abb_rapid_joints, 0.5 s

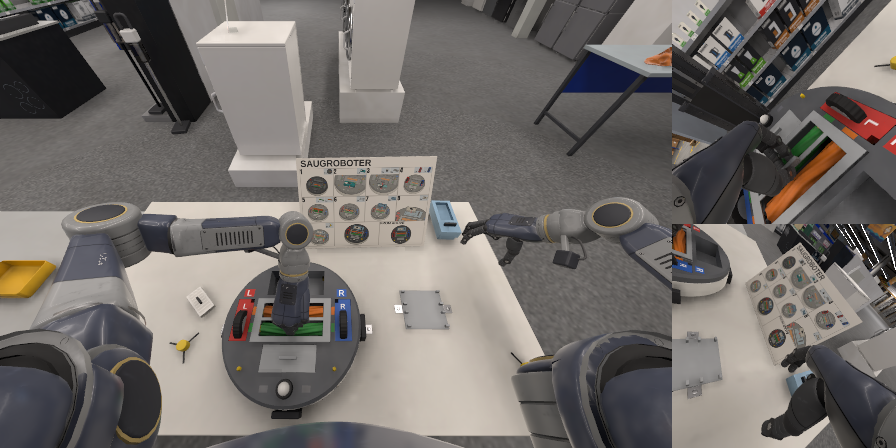R joints 93 85 -98 95 114 -57 -53, 413 -384 167, 0 0 -100, 71 70 0, 82, tips 15 -2 125, 24 95 125, 6 95 125, -10 41 66, -22 39 60. L joints 31 75 -106 102 107 -92 -118, 260 105 100, -3 -6 -100, 99 -17 -2, 0, tips 18 -37 124, 24 -54 125, 4 -51 124, -10 -43 56, -22 -42 51. Torso joints 613. Base. Head 0 52. Camera 108 -1 667, 61 0 -79, 0 -100 0
T_ROB_R: MoveAbsJ [93.2,85.2,-97.8,95.1,113.6,-56.9,-52.8], vmax, fine, tool0;
T_ROB_R: g_MoveTo 81.7;
T_ROB_R: Set_thumb [15.4,-1.8,124.5];
T_ROB_R: Set_index [23.8,95.1,125.3];
T_ROB_R: Set_middle [6.1,94.9,125.4];
T_ROB_R: Set_ring [-10.1,40.6,65.7];
T_ROB_R: Set_little [-21.5,38.8,59.7];
T_ROB_L: MoveAbsJ [30.6,74.8,-105.9,102.4,107.3,-92.4,-117.9], vmax, fine, tool0;
T_ROB_L: g_MoveTo 0.0;
T_ROB_L: Set_thumb [17.6,-37.2,123.9];
T_ROB_L: Set_index [24.1,-53.6,125.1];
T_ROB_L: Set_middle [3.6,-50.5,124.3];
T_ROB_L: Set_ring [-10.2,-43.3,55.8];
T_ROB_L: Set_little [-22.1,-42.2,51.1];
Set_torso [613.0];
Set_base [0.0,0.0,0.0];
Set_head [0.1,52.0];

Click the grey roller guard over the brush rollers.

T_ROB_R: MoveAbsJ [93.1,85.1,-97.9,95.0,113.5,-56.7,-52.7], vmax, fine, tool0;
T_ROB_R: Set_thumb [15.5,-1.7,124.5];
T_ROB_R: Set_index [23.8,94.8,125.2];
T_ROB_R: Set_middle [6.1,95.1,125.4];
T_ROB_R: Set_little [-21.3,38.7,59.7];
T_ROB_L: MoveAbsJ [30.3,73.9,-107.8,101.0,106.0,-90.9,-119.3], vmax, fine, tool0;
T_ROB_L: Set_thumb [17.7,-62.1,113.1];
T_ROB_L: Set_index [21.1,-41.7,120.1];
T_ROB_L: Set_middle [4.8,-40.5,118.9];
T_ROB_L: Set_ring [-10.4,-42.8,55.2];
T_ROB_L: Set_little [-21.5,-41.7,51.1];
Set_torso [613.9];
Set_base [-0.1,0.0,0.0];
